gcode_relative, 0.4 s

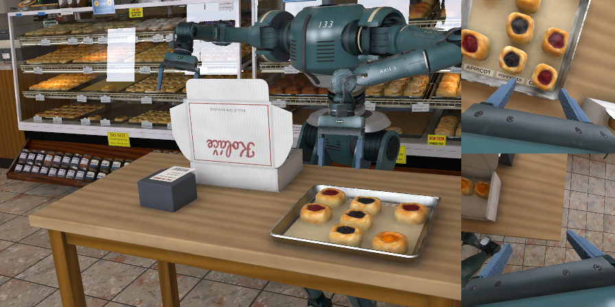R 375 -394 238, 42 10 -90, 62 -76 20, 110. L 400 309 107, 24 9 -97, 37 -93 0, 86. Base. Camera 1472 1105 559, -63 -72 -29, -73 68 -8

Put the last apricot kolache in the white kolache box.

T2 G91 G1 X50.0 Y75.8 Z-5.7 A0.0 B0.2 C0.7 S85.6
